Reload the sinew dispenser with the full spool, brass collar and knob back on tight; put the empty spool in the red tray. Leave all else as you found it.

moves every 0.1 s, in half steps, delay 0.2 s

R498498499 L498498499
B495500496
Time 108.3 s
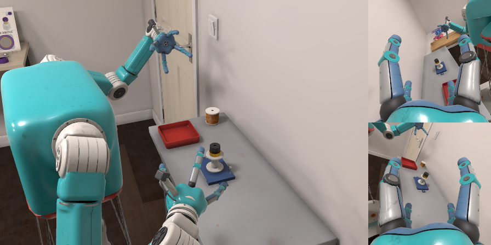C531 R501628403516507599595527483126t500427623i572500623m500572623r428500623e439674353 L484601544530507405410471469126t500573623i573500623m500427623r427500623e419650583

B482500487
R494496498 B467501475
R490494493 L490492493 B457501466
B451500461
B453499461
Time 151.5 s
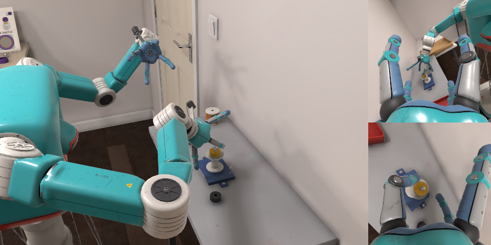C531 R519647469560565547562500422049t500467623i596500609m500530623r403500608e486619372 L469601520516507402406471483126t500573623i573500623m500427623r427500623e409649568

R501538503
R499540502
R497526501i502500498
R498510499501500498500
hold
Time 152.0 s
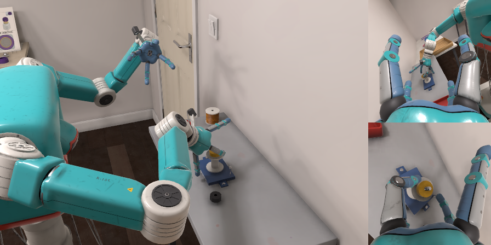C531 R520656470560565547562500422047t500469623i595500610m500530623r404500609e485625372 L469601520516507402406471483126t500573623i573500623m500427623r427500623e409649568

hold
hold
Rt500504500m500496500 L499498497t500492500i491500500m500509500r509500500
L500500496500498500500t500488500i488500500m500512500r512500500
R498498499t500504500m500496500 L502502494501496503500t500489500i489500500m500511500r511500500
Rt500504500m500496500 L502502494501496503500t500491499i490500499m500510499r510500499
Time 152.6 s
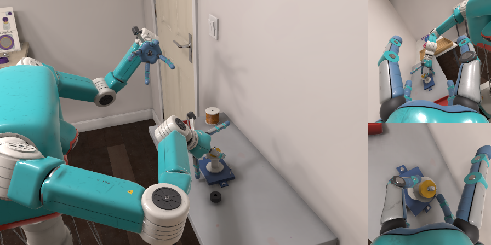C531 R520657470560564548562500422043t500472623i595500610m500529623r404500609e485625372 L469601519517507402406471482118t500566624i565500624m500435624r435500624e409650568

Rt500504500m500496500 L506502492501496503500t500494500i496500500m500504500r504500500
R498498499t500504500m500496500 L507504488502494505500t500495500i496500500m500504500r504500500
Rt500504500m500496500 L508506486502492505500t500500501i497500500m500503500r503500500
Rt500500501m500496500 L511510485503490508500t500499501i487500500m500513500r513500500
R498496499t500499500m500496500 L515512480502488510500t500499500i497500500m500503500r503500500
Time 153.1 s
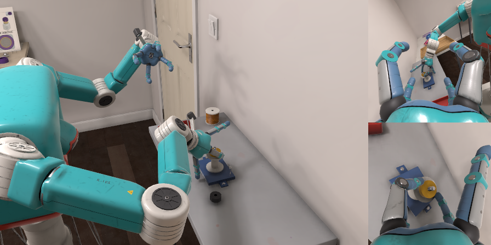C531 R520657470560564548562500422033t500476623i595500610m500523623r404500609e485625372 L471603517521510403408467477099t500556623i557500623m500443623r443500623e409650568

R498494499t500504498i501500499m500495498 L519516476504486511500
R498486499t500512495i499500501m500487494r502500502 L523518473503482512500t500498499
R498478499t500518492i497500503m500480489r505500504 L524520469503480512500
R498474499t500518492i494500504m500478488r507500505 L525522467504480515500
R498472499i493500505m500477488r506500505 L528524464506478516500
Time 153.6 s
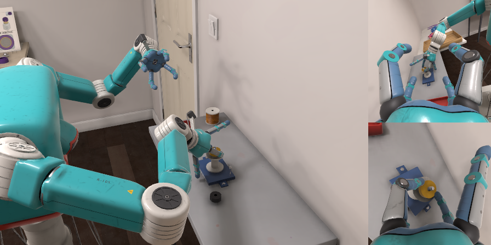C531 R520655470560564547562500422030t500478623i594500611m500521623r405500610e485624372 L478609510534516407417459462094t500554623i553500623m500447623r447500623e408652567

R498470499r505500504 L532524462506476516500
R500466496i494500504r506500504 L533526460505476518500
R509454484i494500504 L534528458505476519500
R520446469501500498500 L536530457506474520500e521496481
R539454441503500497500i494500503r505500503 L538530453508472521500e528494475
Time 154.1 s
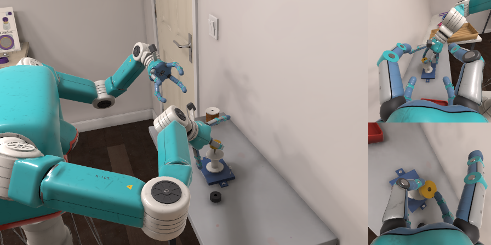C531 R520646469560564547562500422029t500478623i585500617m500521622r415500617e486619371 L487617500550527418436448444094t500554623i553500623m500447623r447500623e411651565

R554470415504500495500r506500503 L539530451508470521500
R564480403504500495500 L541534450508470521500
R564482403504500495500i496500502r504500502 L544534449506470522500
R562482407504500495500r504500502 L545536447507468525500
R558484412504500495500 L545538446509466526500
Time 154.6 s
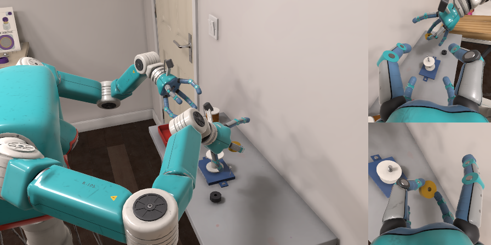C531 R535638447562560550562500422029t500479623i578500620m500521622r421500620e479613351 L500628487563544436465442426094t500554623i553500623m500447623r447500623e420648556

R545486432504500495500 L550540445509464524500e544484428
R531488453 L554542447508466523500e543482421
R515494476501500498500 L553542453504480515500
L549538462
L539530471
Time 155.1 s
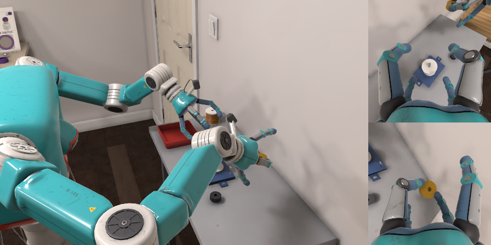C531 R546636430564557551562500422029t500479623i576500622m500521622r424500622e474609341 L515640473567562459500444417094t500554623i553500623m500447623r447500623e432643538

R497494501 L527520479
L514510488
hold
hold
hold
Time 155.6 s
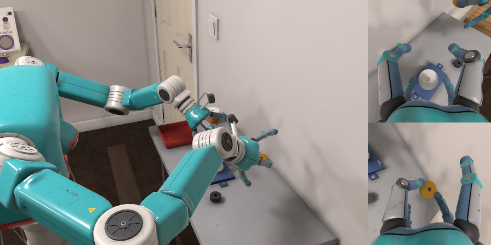C531 R546636430564557551562500422029t500479623i576500622m500521622r424500622e474609341 L522646469567562459500444417094t500554623i553500623m500447623r447500623e434642532

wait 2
L497494501
L496494500
hold
L498496499
L498496499
hold
L495506502
L489524510
